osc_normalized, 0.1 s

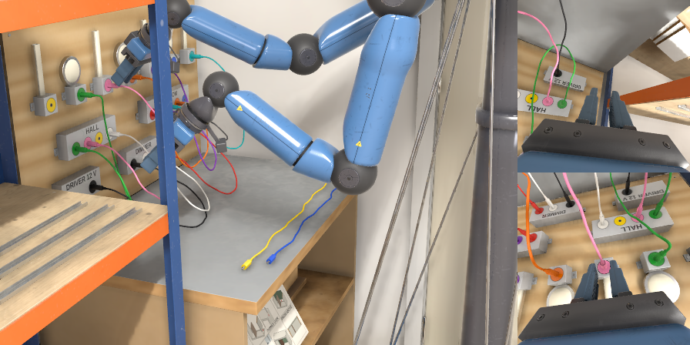R 764 111 352, 69 0 -72, 0 100 -1, 24. L 578 308 216, 66 26 -71, -36 93 0, 24. Base. Camera -216 1583 690, 37 -87 -32, -92 -39 -2

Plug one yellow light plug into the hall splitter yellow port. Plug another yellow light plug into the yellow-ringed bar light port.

[-0.128, -0.005, 0.019, -0.011, -0.006, -0.012, 0.49, -0.085, -0.016, -0.051, 0.007, -0.010, 0.102, 0.49, 0.000, 0.000, 0.000]
